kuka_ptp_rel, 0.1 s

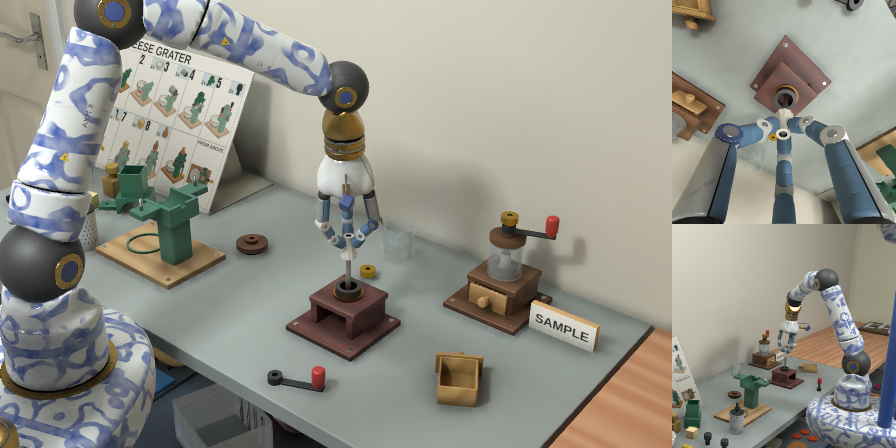R joints 11 23 -43 102 22 59 -144, 385 -316 1025, 8 -1 -100, 16 99 0, 10, tips 0 -14 146, 10 7 147, -11 7 146. Torso joints 538. Base. Camera -769 -728 1708, 82 31 -47, 35 -94 0

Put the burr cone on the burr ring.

PTP_REL {A1 0.58, A2 1.34, A3 0.51, A4 1.15, A5 1.50, A6 -1.99, A7 -1.38}
GRIP(0.0)
